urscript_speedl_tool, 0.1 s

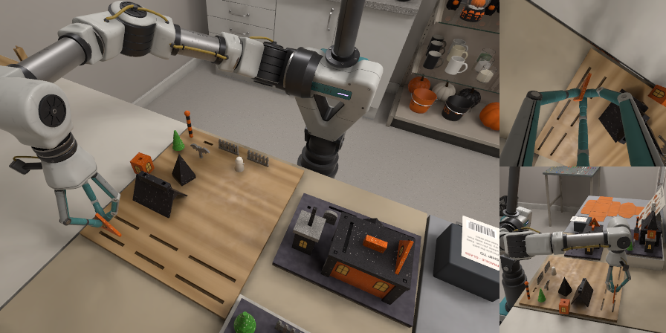R -312 549 349, 0 100 0, 44 0 90, 1, tips 0 -11 198, 5 3 198, -3 3 199. Base. Camera 651, 1 74 68, 100 -1 0

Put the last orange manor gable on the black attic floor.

speedl(in_tool([-0.194, 0.047, -0.124, 0.01, -0.02, -0.62]), a=5)
rq_move(246)
set_thumb([0.000, 0.000, 0.000])
set_index([0.000, 0.000, 0.000])
set_middle([0.000, 0.000, 0.000])
set_base([0.000, 0.000, 0.00])
